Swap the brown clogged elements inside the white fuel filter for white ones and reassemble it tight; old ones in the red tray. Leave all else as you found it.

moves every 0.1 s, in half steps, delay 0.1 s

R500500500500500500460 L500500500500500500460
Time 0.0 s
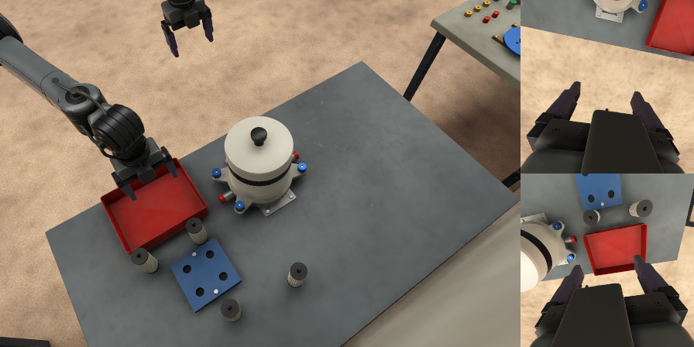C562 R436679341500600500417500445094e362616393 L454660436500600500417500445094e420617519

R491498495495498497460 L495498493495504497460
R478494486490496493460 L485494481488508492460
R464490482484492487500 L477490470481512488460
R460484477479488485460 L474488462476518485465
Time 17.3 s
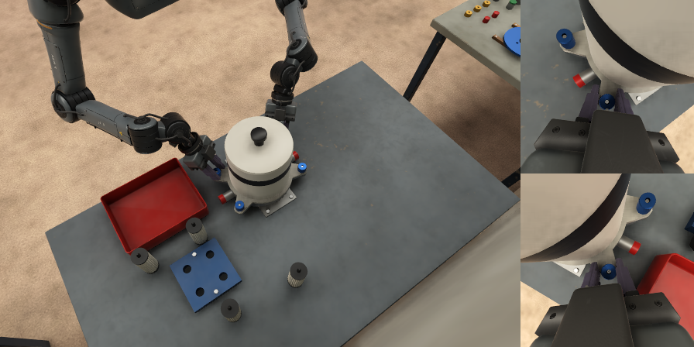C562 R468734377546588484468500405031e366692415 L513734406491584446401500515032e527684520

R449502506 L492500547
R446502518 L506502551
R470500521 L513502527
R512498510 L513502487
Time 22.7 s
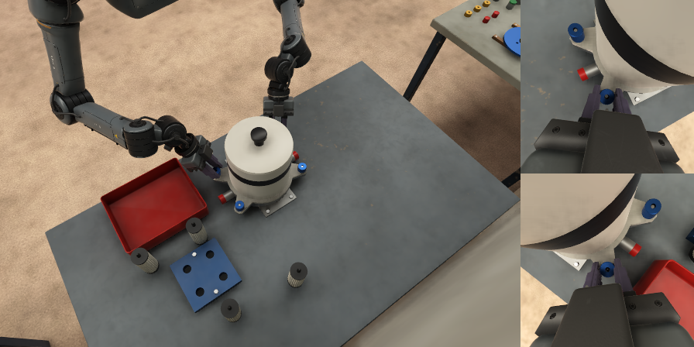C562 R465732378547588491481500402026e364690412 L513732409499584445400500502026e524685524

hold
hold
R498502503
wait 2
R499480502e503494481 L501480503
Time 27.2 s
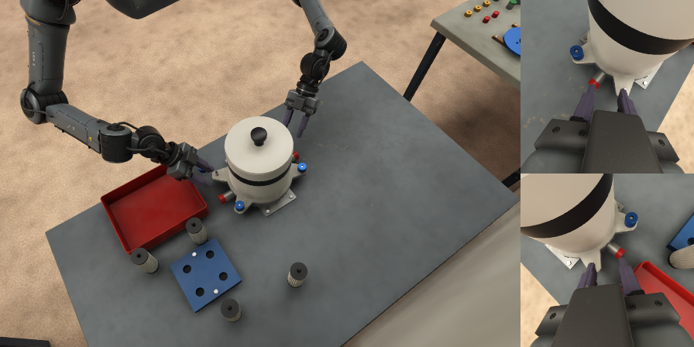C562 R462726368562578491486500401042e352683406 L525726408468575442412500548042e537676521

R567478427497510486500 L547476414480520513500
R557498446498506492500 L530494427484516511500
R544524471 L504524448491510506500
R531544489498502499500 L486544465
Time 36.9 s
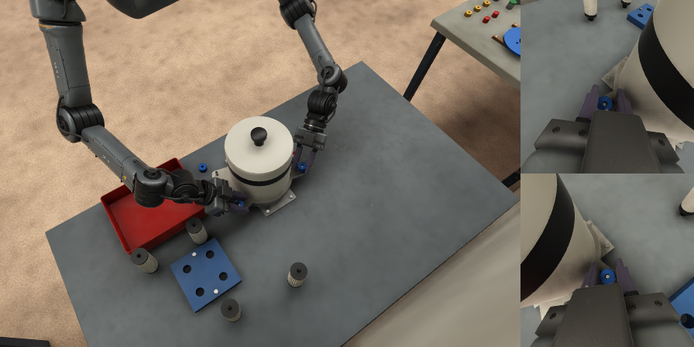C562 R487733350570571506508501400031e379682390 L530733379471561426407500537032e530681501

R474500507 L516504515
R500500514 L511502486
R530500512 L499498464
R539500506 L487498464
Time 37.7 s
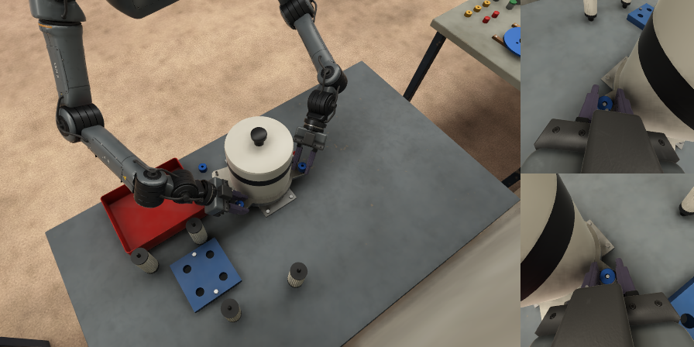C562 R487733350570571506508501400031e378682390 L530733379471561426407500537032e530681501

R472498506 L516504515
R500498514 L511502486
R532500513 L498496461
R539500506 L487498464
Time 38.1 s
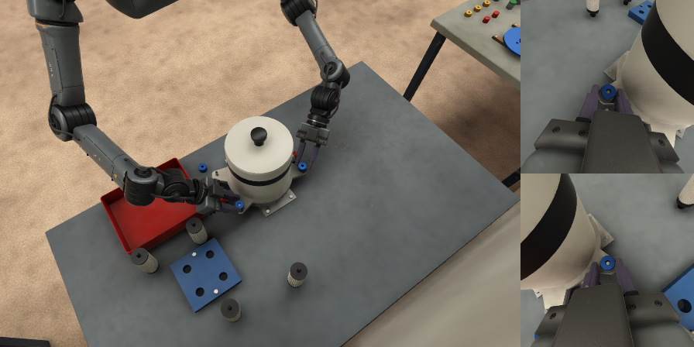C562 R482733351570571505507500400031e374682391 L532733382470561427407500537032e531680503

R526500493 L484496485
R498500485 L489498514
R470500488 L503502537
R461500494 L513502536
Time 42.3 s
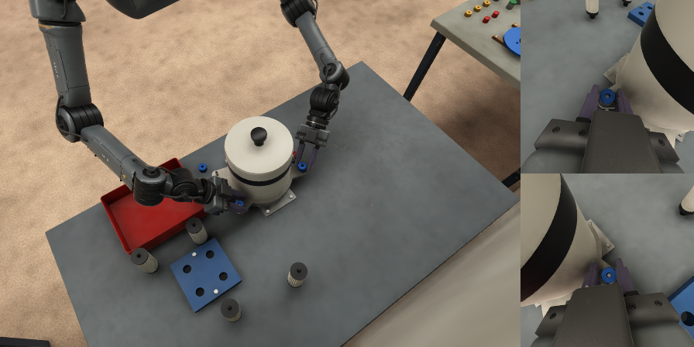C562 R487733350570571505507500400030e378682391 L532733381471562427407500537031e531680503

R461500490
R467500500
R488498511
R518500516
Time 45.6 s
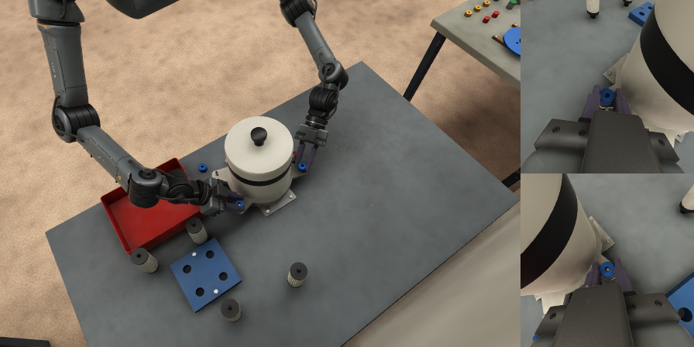C562 R485733350570571509512500401026e377681389 L531733381473561426406500534027e530681504

R498490499 L500490500
R498492499499500502500 L500488500
R498496499
hold
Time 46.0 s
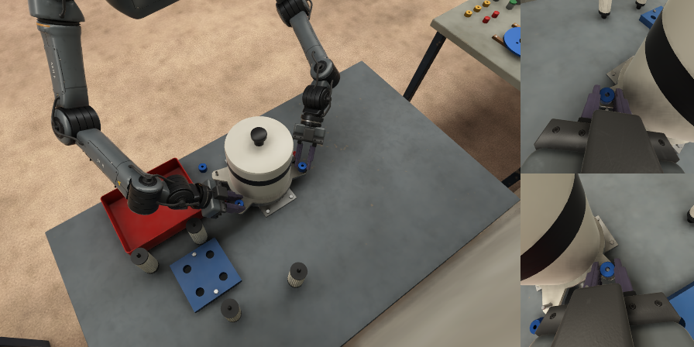C562 R484731350569571515521500402026e379679386 L531732381481562424403500524027e528683507

hold
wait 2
L498500499
L497500498
hold
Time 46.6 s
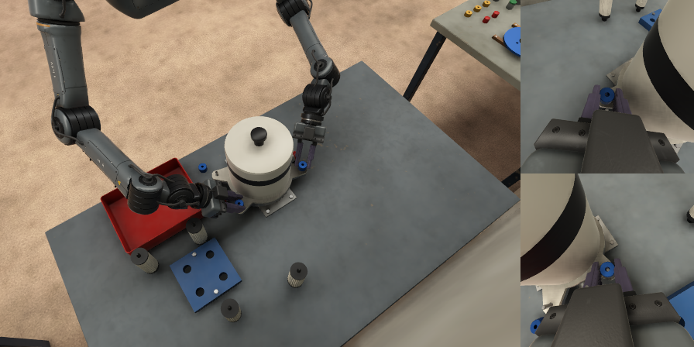C562 R484731350569571515521500402026e379679386 L531731382481561423403500524027e528683508

hold
R498476499 L498478499
R500454496500502500500 L500460504
R505458482500514500500 L499464528500506500500
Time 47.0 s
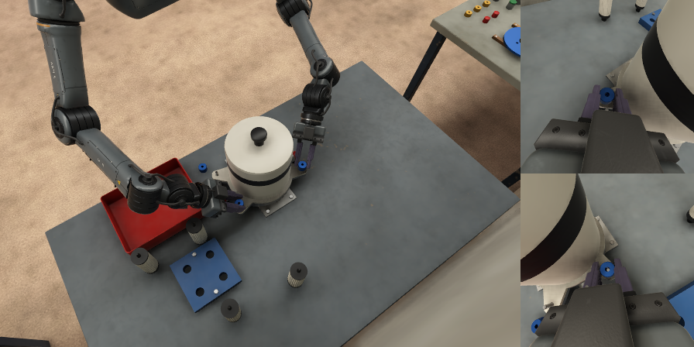C562 R484729350569571514521500402026e378678385 L531730382482562423403500524027e528683508

R512478470500526500500 L500480557500512500500
R521500463500534500500e510516518 L499502580500518500500
R526514455500536500500e519518522 L493520590499522502500
R528522449500538500500 L487526591499522502500
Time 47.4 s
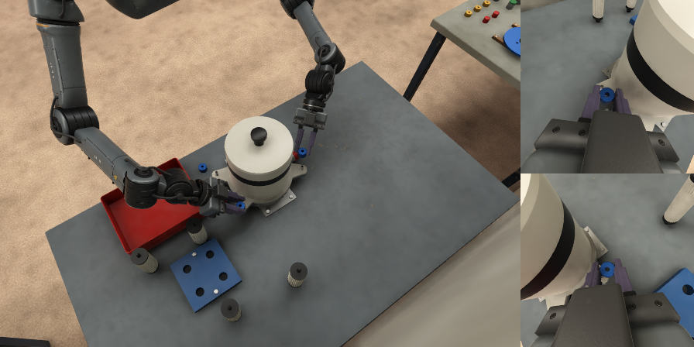C562 R487724344570571503504500400026e379679386 L531725392476562425405501531027e531681517

R530524445500538500500 L483528591500522500500
R529526447500538500500 L479530589502524501500
R530524445498538499500 L480528589502524501500
R527526446498538499500 L480526592500524500500
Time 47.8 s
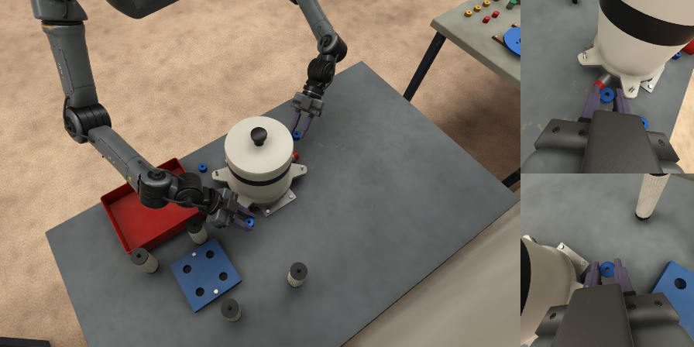C562 R493729333568571484476501403026e385682390 L528731412463561430412500547027e533678531

R524526447498538499500 L480526592500526500500
R518528450500538500500 L483526586500524500500
R513530454500534500500 L490526576500520500500
R505540470497524501500 L493534548500514500500
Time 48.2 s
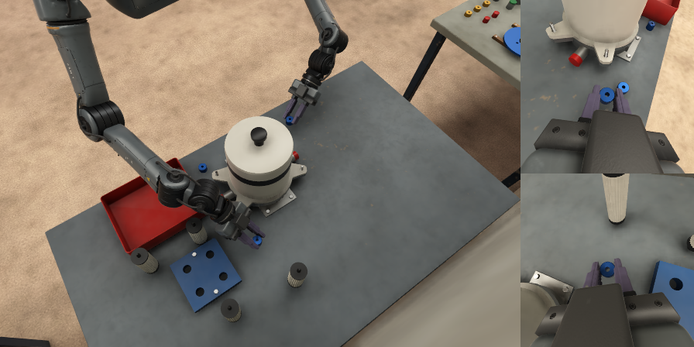C562 R498735321561571465450501414026e393683392 L524737432451562438422500562027e535672542

R498548485497514501500 L497540517
R497540493 L497534501
R499526497500502500500 L501522498
R502514501 L501512498
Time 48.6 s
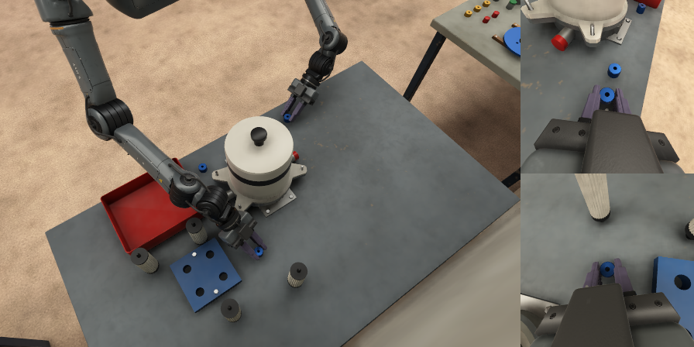C562 R498744317556571457439500420026e398683393 L523744439447561442426500567027e535672543

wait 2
R499504502500500500524 L499502502500500500540
L501502503500500500540
L499502502500500500540
L500502500502500501540
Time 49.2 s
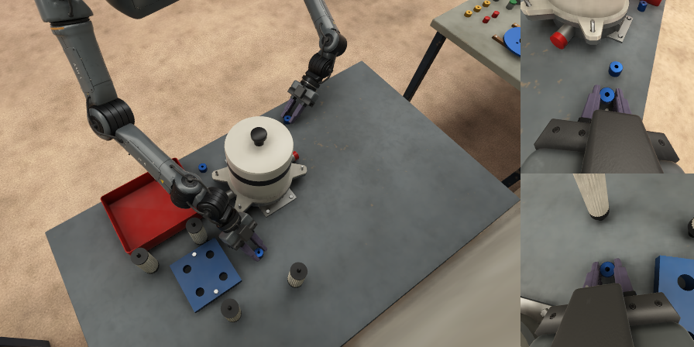C562 R498746317556571457439500421026e398683393 L523746438447561441426500567027e535673543

L500500500500500500536
hold
hold
hold
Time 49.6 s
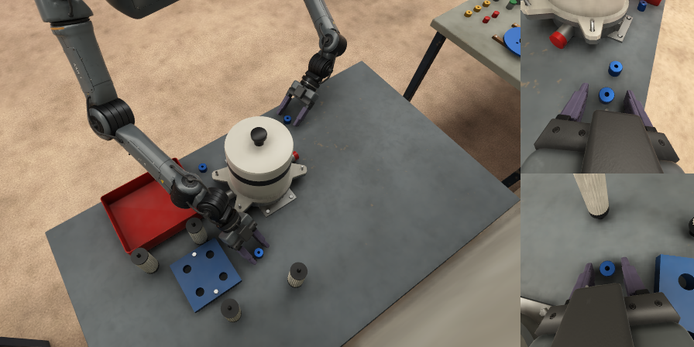C562 R498746317556571457439500421050e398683393 L523746439447561441426500567069e535673542

R500496500 L502496501
R498482503 L506478506
R494470506 L509458508
R491462506 L504444500499498502500
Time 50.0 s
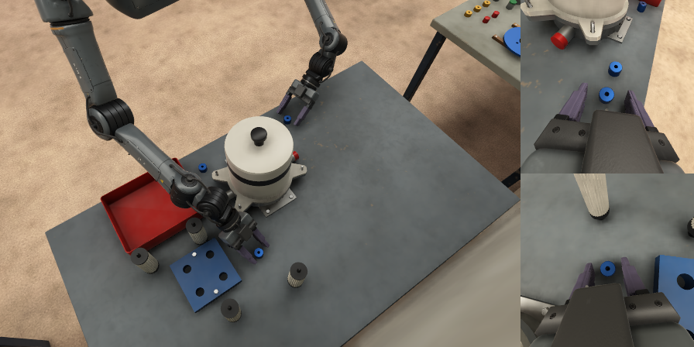C562 R498744317556571457439500421050e398684394 L523744439447561441426500567070e535672544

R488458504 L499434487
R478452498500504500500 L490426468498496503500
R470448491500508500500 L484420447495494504500
R461446487500510500500 L478420437494494506500
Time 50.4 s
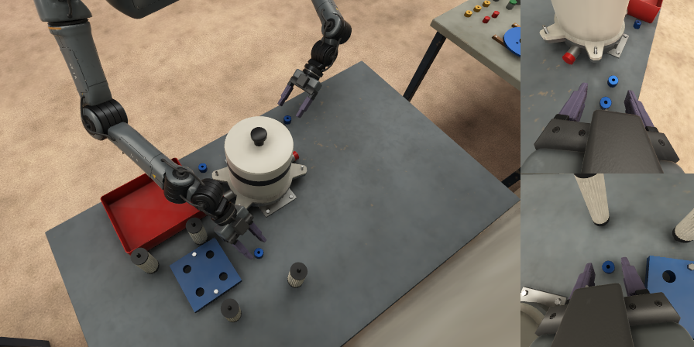C562 R495735318555571456438500421050e392685394 L523730436448560440425500566070e538668546

R455446486500514500500 L478420434494496506500e499516464
R449448484500516500500 L478422434494494506500
R445450482500516500500 L478424434494494506500
R442454483500516500500 L474426432495494504500
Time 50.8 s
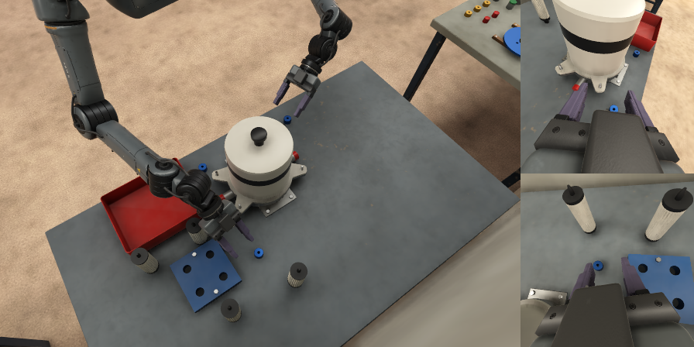C562 R485723315551571451431500428050e385685395 L518712422448556435422500562070e538671539

R442454483500518500500 L473426431493492503500
R440456483500518500500 L473426431492492505500
R438458487502518501500 L473428431492492505500
R438458487502520501500 L469430429492492505500
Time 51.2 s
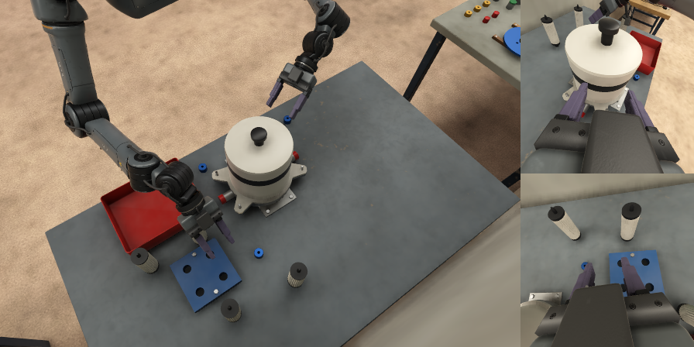C562 R472713312544571445422500438050e379686397 L513696407450551430418500558070e538674528

R436460486500520500500 L465434428494492506500
R435460487500520500500 L462442429495492504500
R435460490502520501500 L458456431493492503500
R437458491502520501500 L462488440496494502500
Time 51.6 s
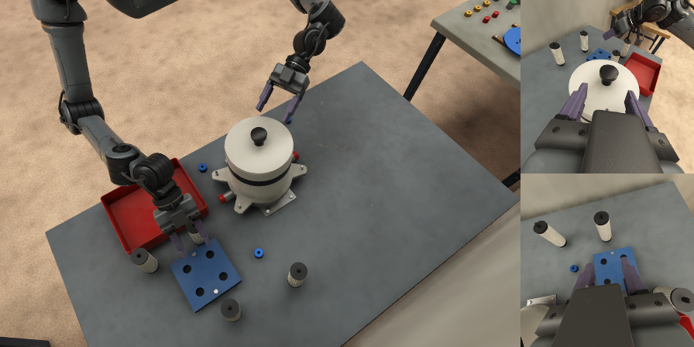C562 R458704309535571439413500450050e376687400 L505681391453546425415500553070e537676512

R438458494500518500500 L469520455497496501500
R444460498500518500500 L477536465
R455460500502516501500 L482538472
R469462500501510503500 L488528478
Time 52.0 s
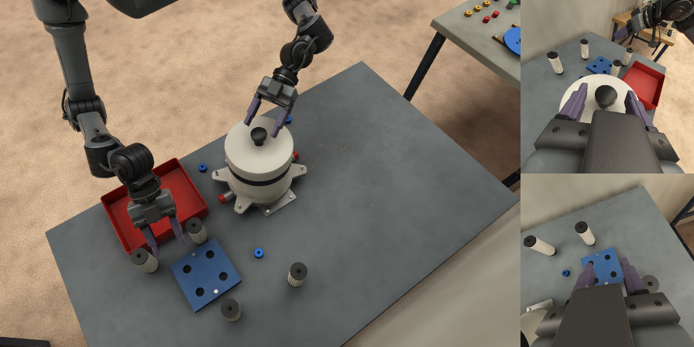C562 R444695308526572435407501463050e377689404 L498683380455544422413500550070e532679504

R484468499500506500500 L493518484
R493484500 L495512492
R497496501 L498504499
hold
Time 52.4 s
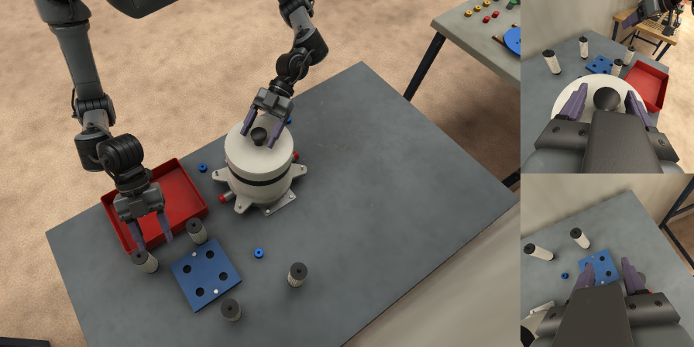C562 R440688308523572434405501468050e382691406 L496688377455544422413500550070e530681502

hold
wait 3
L502500501
hold
hold
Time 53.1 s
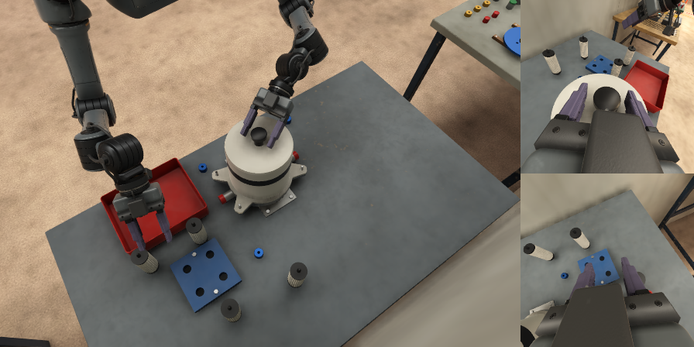C562 R440688308523572434405500468050e382690406 L496688377455544422413500550070e530681502

hold
L500500500500500500460
L500500500500500500460
L500500500500500500460
hold
L500498500500500500460
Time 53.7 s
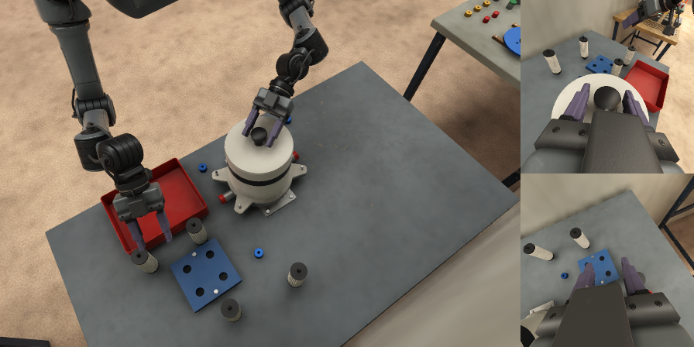C562 R440688308523572434405500468050e382690406 L496688377455544422413500550054e530681502

L500498500500500500460
L500498500500500500490
L500498500500500500490
L500486500500500500490
L500464500
L501432498
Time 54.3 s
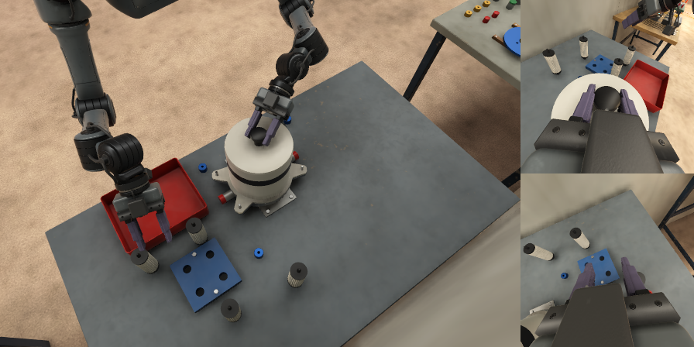C562 R440688308523572434405500468050e382691406 L496688377455544422413500550044e530681502

L502406497
L503390499
L503382499
L504382498
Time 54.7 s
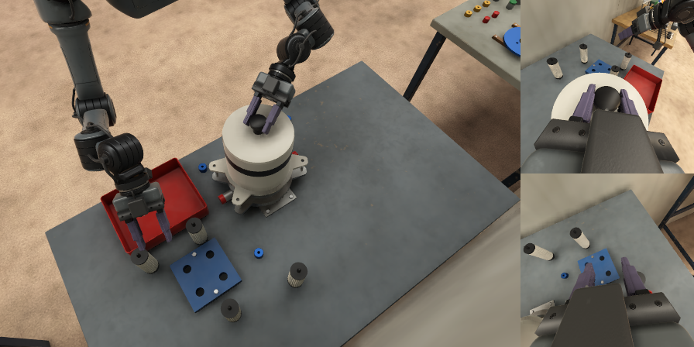C562 R440688308523572434405500468050e382691406 L496672378455545423413499550044e535675496

L503384495
L508388491e541438462
L519394486496496500500e544430468
L544418476497492501500e546430484
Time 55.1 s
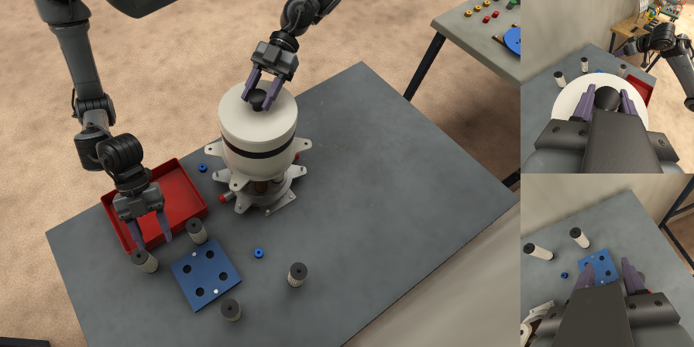C562 R439688308522572434405500468050e382691406 L496649377455545423413499550044e542663485

L573448459496486500500e535446496
L596476449496480500500e519470500
L603490454498476499500e511482502
L606498460499476502500e510488504
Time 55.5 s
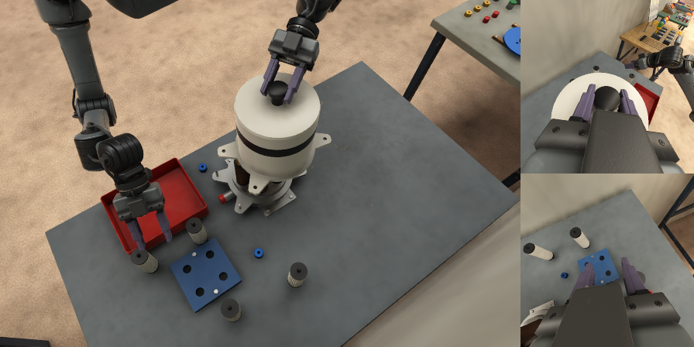C562 R440688308523572434405500468050e383691406 L510638369463544418409500542044e549652483

L608504464499474502500e507492507
L609512469500474500500e506496509
L609518477500474500500e504500512
L609526481499474502500e503506514
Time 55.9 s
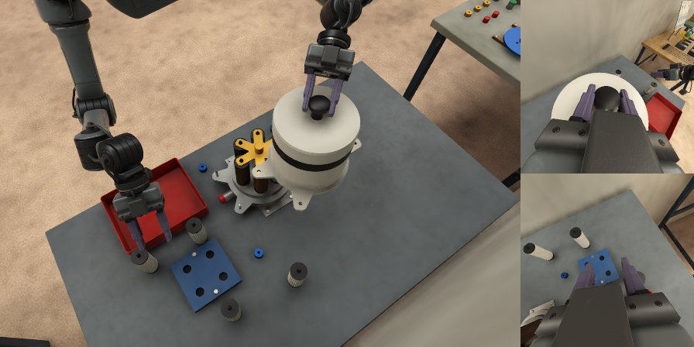C562 R439688308523572434405500468050e383691406 L532641361479544413403500524044e551650484

L606532486499472502500e504508517
L602538491499474502500e503510518
L601542497500474500500e495518516
L598546502500476500500
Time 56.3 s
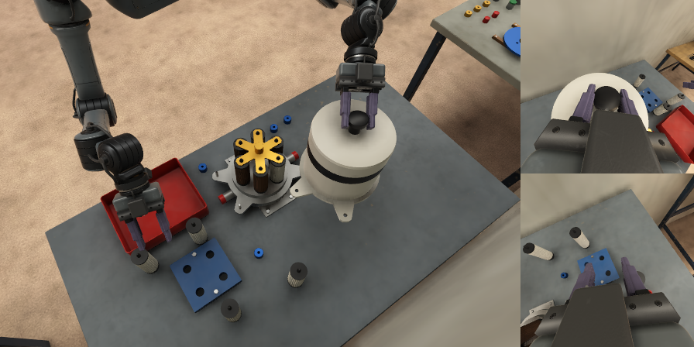C562 R439688308522572434405500468050e383691406 L554650358496544410400500505044e551652487

L593552507499478502500
L589560509499478502500
L582564512498480499500
L574568514500482500500
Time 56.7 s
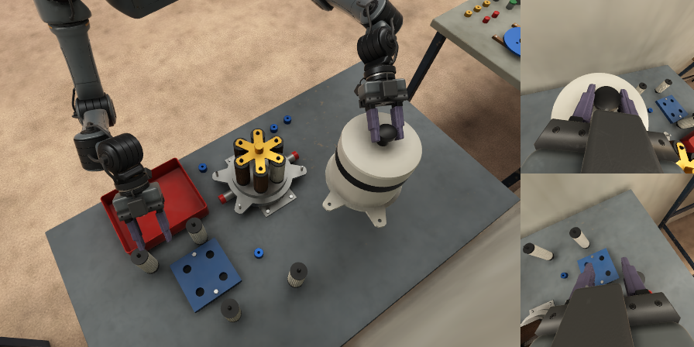C562 R439688308522572434405500468050e383691406 L574664359511544411401500487044e550656490

L567574514499484502500
L550578510497488501500
L523582505
L504572500
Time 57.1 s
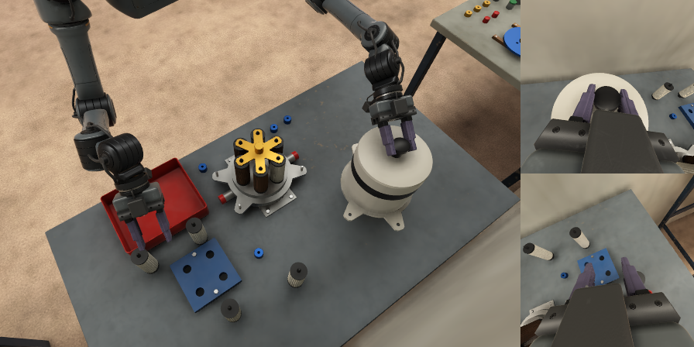C562 R439688308522572434405500468050e383691406 L588682361522544413403500476044e547661492

L500554500
R504498498 L503532499500500500500
L506518499
L504508498
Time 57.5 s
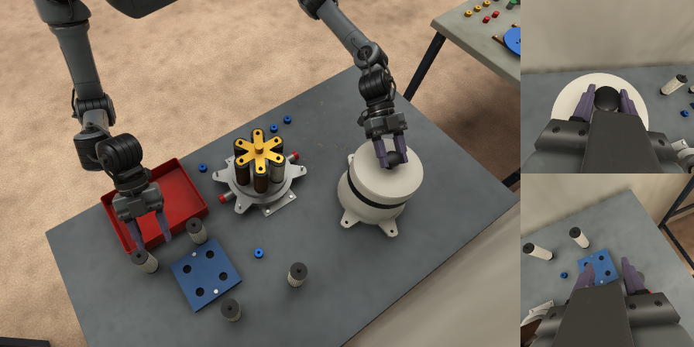C562 R439688308522572434405500468050e383691406 L588697362522544413403500476044e544665492

L503498499
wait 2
L503502499500500500510
hold
L501500503
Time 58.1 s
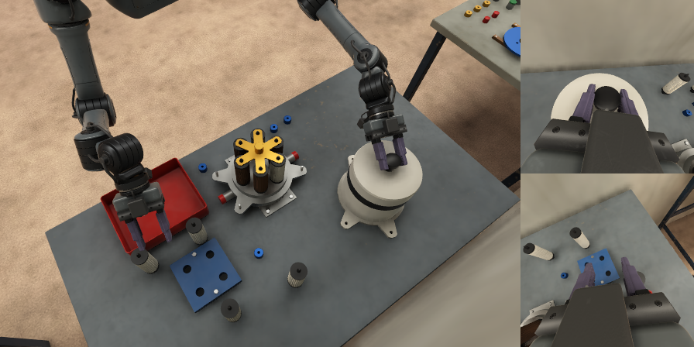C562 R440688308522572434405500468050e383691406 L588698361522544413403500476044e543665491

L497486517
L490472534
L477472547502504501492
L461470546502510501500
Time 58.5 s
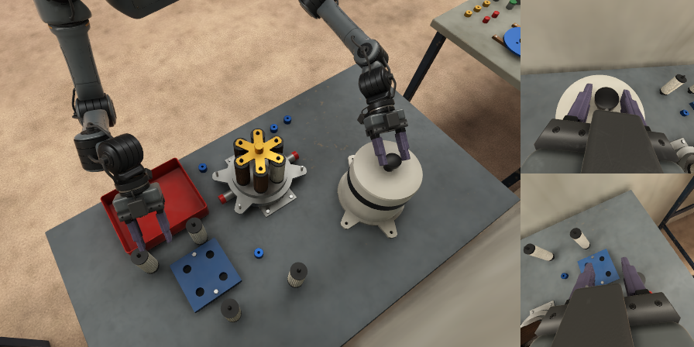C562 R440688307523572434405500468050e383691406 L588694365522544413403500476054e544666496

L434478534503518499500e511498550
L406492521504528500500
L393500513504532500500
L391502512504532500500
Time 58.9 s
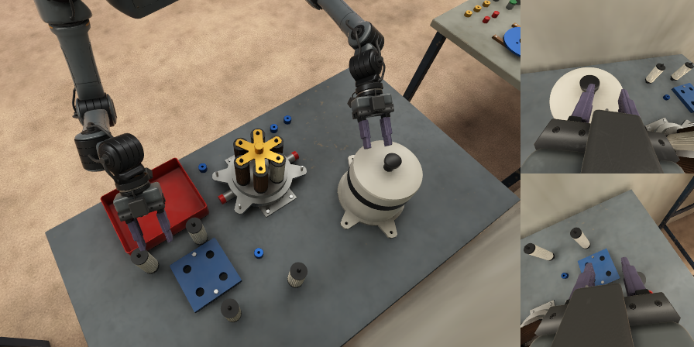C562 R440688308523572434405501468050e383691406 L574689372510545411401500488046e546666506

L391504512506532502500
L394502511506532502500
L393502513506534499500
L393502515506532499500
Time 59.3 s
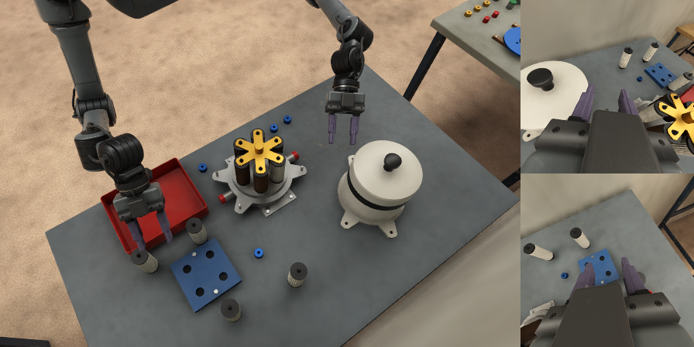C562 R440688308523572434405500468050e382691406 L550689375489549413401500512046e546667509

L395498517506532499500
L394498518507532500500
L396496519506532499500
L396496522507530497500
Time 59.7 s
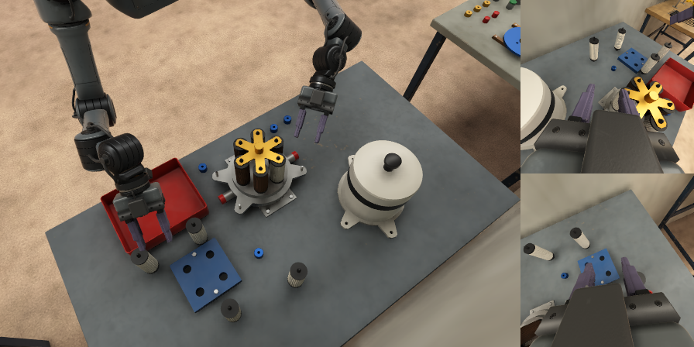C562 R440688308523572434405500468050e382691406 L527689379470553421407500536046e546667507

L400498524507530497500
L408502522507528497500
L434518508504518498500
L460536492501510498500
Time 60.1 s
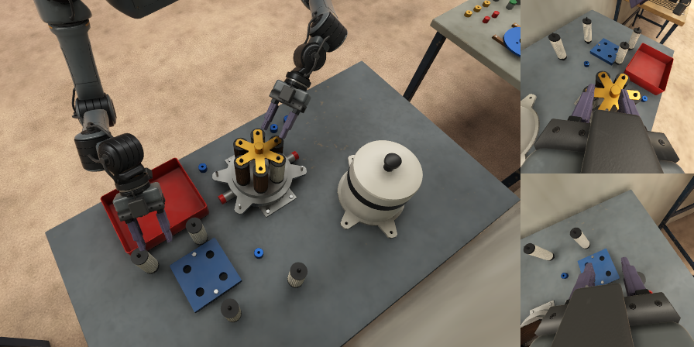C562 R440688308522572434405500468050e382691406 L505689384455557432417500555046e545667503

L476544482
L484542480
L491532485
L495522490
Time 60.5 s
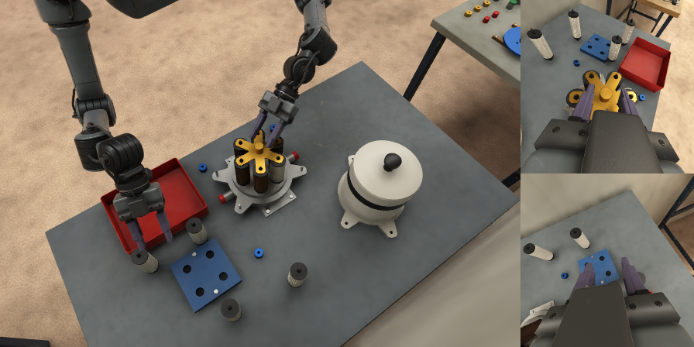C562 R440688308522572434405500468050e382691406 L498697381452558434419500559046e541670499

L496510495
L498504499
hold
hold
